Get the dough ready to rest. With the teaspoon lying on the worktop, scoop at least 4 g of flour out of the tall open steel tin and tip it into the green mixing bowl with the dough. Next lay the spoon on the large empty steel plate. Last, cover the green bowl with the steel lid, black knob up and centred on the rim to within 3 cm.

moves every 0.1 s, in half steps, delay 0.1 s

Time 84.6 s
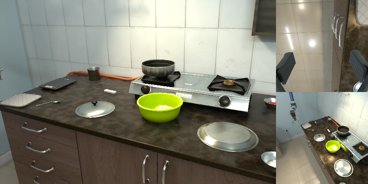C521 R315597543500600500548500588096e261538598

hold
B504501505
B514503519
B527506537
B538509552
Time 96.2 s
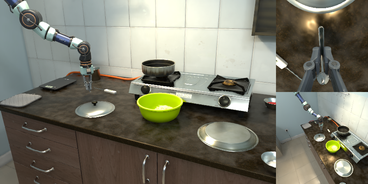C521 R424626604500600500409500459006e362526594

B513488547
B510490538
B507493529
B505495520
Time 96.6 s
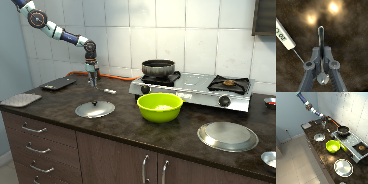C521 R427626618500600500415500448006e366526599

B503497509
hold
hold
hold
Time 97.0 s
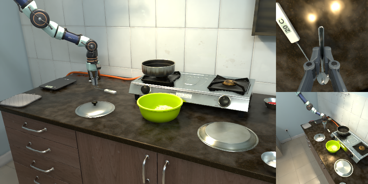C521 R428626620500600500416500446006e367526600

hold
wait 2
R500498500e493512498
Re488520495
Re486526496
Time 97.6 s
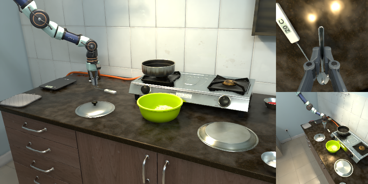C521 R428626620500600500416500446006e366529600

Re486528496
Re486532494
Re484536495
Re484538495
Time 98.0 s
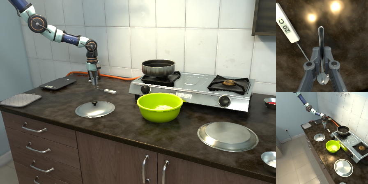C521 R428626620500600500416500446006e362535598

Re486540494
Re486542496
Re486544496
Re488544495
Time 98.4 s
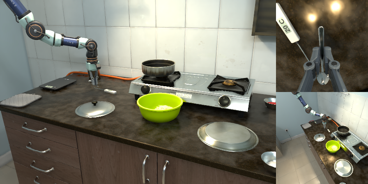C521 R428626620500600500416500446006e358545597

Re491544497
R500500500e491546497
Re493546498
Re496544499
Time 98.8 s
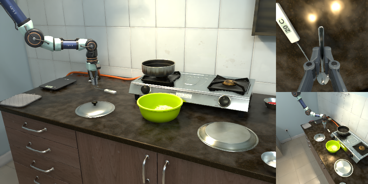C521 R428626620500600500416500446006e356555596

Re497544499
Re497542499
Re500542500
Re500542500
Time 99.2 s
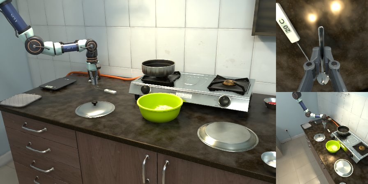C521 R428626620500600500416500446006e355564596

Re502542499
Re503542501
Re504540501
Re504538501
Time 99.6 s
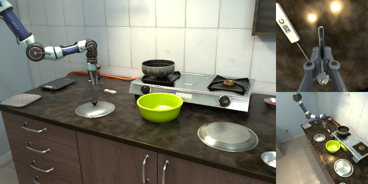C521 R428626620500600500416500446006e355573596

Re505538503
Re507538502
R500502500e507538502
Re509536503
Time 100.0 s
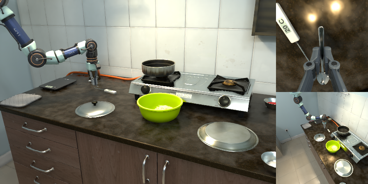C521 R428626620500600500416500446006e356582596

Re507528502
Re507522502
Re505518503
Re504516501
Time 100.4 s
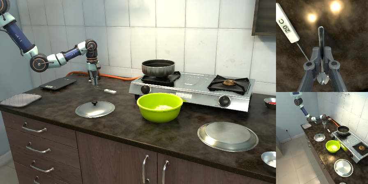C521 R428626620500600500416500446006e358587597

R500502500
Re503508501
hold
hold
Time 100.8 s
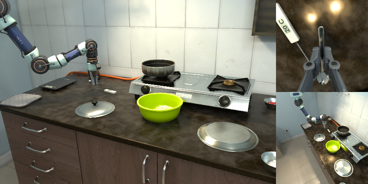C521 R428626620500600500416500446006e358589597

hold
hold
R502494506497496499500
R505486515494490495500
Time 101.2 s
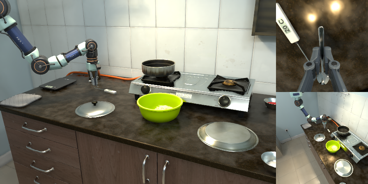C521 R428626621500600499417500444006e358589597

R511476528491482492500
R516468537486474490500
R517462543485472486500
R516460545485470486500
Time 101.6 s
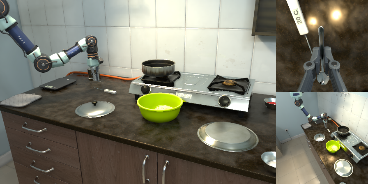C521 R431619628509599491428500431006e360587603

R515462543487470485500
R518460545486468483500
R518462545488470483500
R517464541491472484500
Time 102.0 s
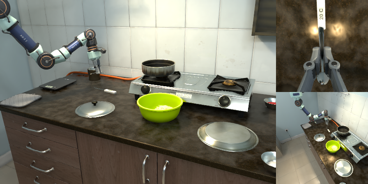C521 R435611638523596485445500416006e361585609

R512472532492480488500
R506482521495486491500
R503492510
hold
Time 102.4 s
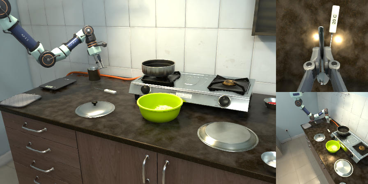C521 R436606643531594484455500411006e361584612

hold
hold
R495498512496498495500
R492494528495496489500
R484490549492492480500
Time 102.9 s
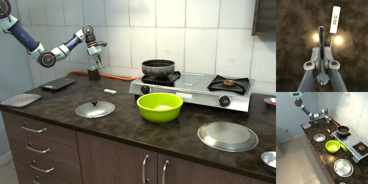C521 R436606645534593483456500410006e360584614

R478488563487490473500
R472486573486488469500
R475484575488488468500
R475484575490488468500
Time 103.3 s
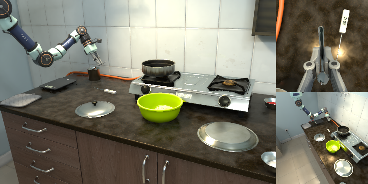C521 R431603658553582479463500407006e352585620

R475486575490488468500
R475486575490488468500
R474484577490488468500
R474484577492488467500
